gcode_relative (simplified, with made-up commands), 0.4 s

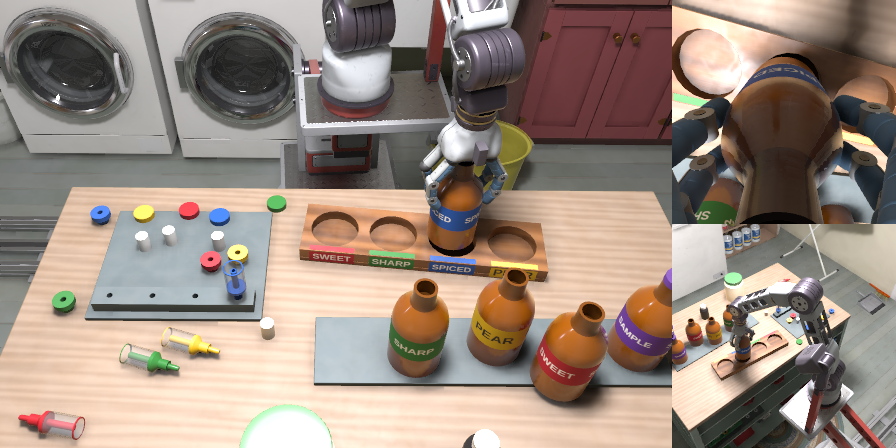R 744 125 150, 0 0 -100, -9 100 0, 69, tips 19 -43 147, 18 41 146, -18 41 146, -18 -44 146. Base. Camera 1468 -141 862, -68 6 -73, 8 100 1

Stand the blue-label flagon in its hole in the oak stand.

G91 G1 X-0.6 Y5.2 Z-20.5 A-0.5 B0.0 C0.0 S53.7
